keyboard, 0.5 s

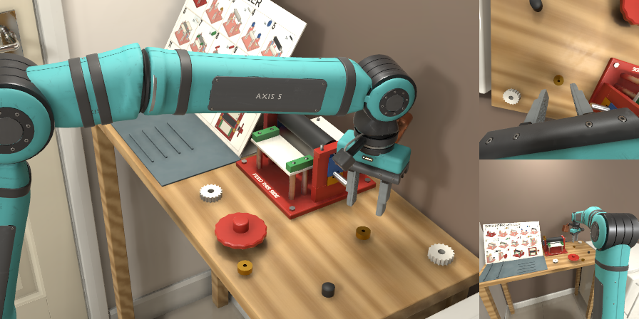R 215 764 970, -1 100 1, -86 -1 51, 42. Base. Camera 837, 0 57 82, 100 0 0

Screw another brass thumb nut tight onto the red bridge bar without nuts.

> a1 f7 w1
